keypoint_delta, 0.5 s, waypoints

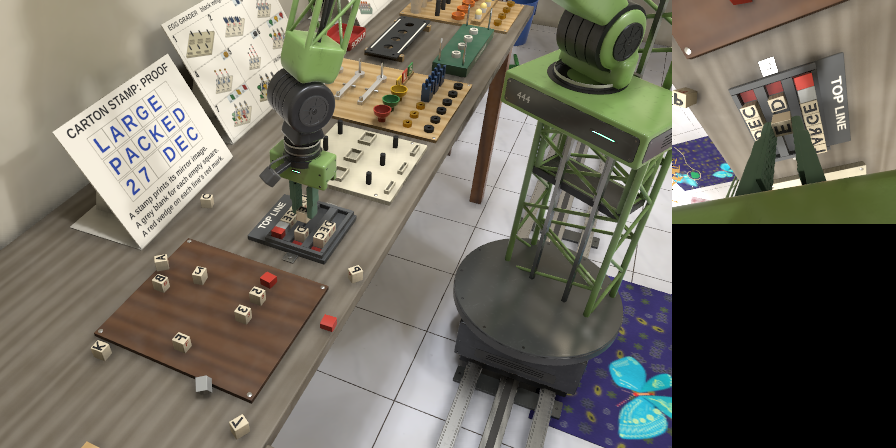R -59 734 905, 0 100 0, -88 0 47, 21. Base. Camera 1611, 0 64 77, 100 0 0

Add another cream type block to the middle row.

R504504503492500506508500495 B500500500
